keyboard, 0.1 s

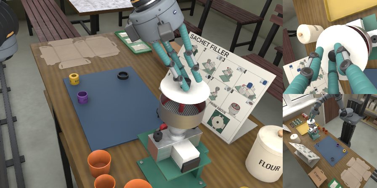R 135 336 510, 54 84 -9, -56 28 -78, 27. Base. Camera 710, 4 60 80, 100 -7 0

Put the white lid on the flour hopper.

> f2 s1 x27
